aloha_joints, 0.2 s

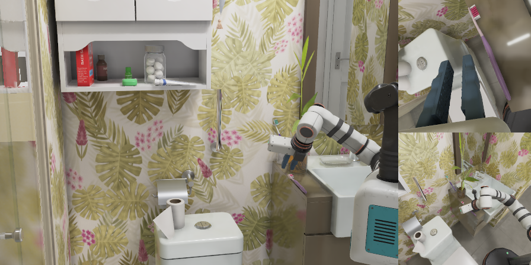R joints 32 79 105 -126 104 69, 422 -432 179, 40 -45 -80, -88 -45 -18, 19. Torso joints 604. Camera -78 1199 707, 45 -86 -24, -89 -46 0
[0.558, 1.378, 1.826, -2.201, 1.811, 1.209, 0.19, 0.604]

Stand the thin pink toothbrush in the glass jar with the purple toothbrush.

[0.502, 1.457, 1.811, -2.131, 1.874, 1.047, 0.19, 0.602]
